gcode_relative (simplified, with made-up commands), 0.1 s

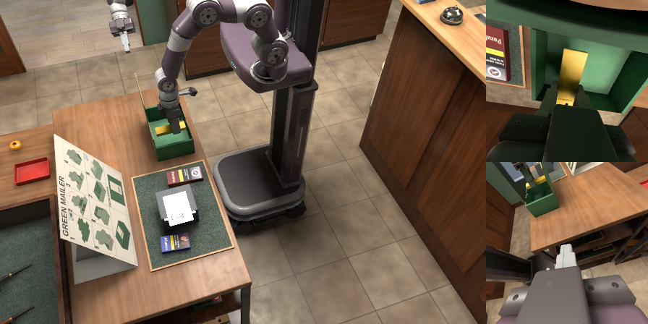R 508 -270 132, 5 83 -55, 98 -14 -12, 0. L 422 188 91, -2 0 -100, -1 -100 0, 34. Base. Camera 559 1323 1270, -21 -59 -78, -94 33 0

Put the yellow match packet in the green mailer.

T1 G91 G1 X0.4 Y0.4 Z-0.1
T2 G91 G1 X-0.5 Y0.2 Z-20.0 A0.0 B0.0 C0.0 S1.1
